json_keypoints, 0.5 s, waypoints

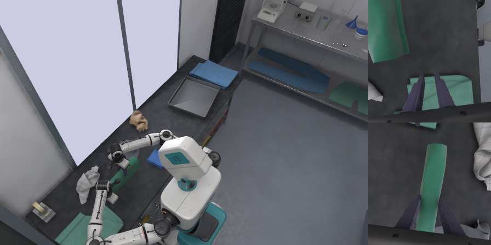R 513 70 120, 0 -1 -100, 100 4 0, 44. L 430 258 82, 0 0 -100, -100 -4 0, 24. Base. Camera -202 532 1639, 33 -53 -78, -81 -58 6
{"right": {"points": [513.4, 71.0, 240.4, 481.4, 68.8, 120.5, 545.1, 71.6, 120.4]}, "left": {"points": [429.4, 257.8, 201.7, 407.3, 257.1, 81.7, 451.7, 259.0, 81.7]}, "base": [0.0, 0.0, 0.000]}

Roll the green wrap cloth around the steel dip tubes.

{"right": {"points": [515.5, 70.8, 242.4, 486.1, 68.3, 122.3, 545.9, 71.2, 122.5]}, "left": {"points": [429.6, 257.7, 201.6, 407.5, 256.1, 81.6, 451.9, 258.0, 81.7]}, "base": [-0.4, 0.0, 0.000]}
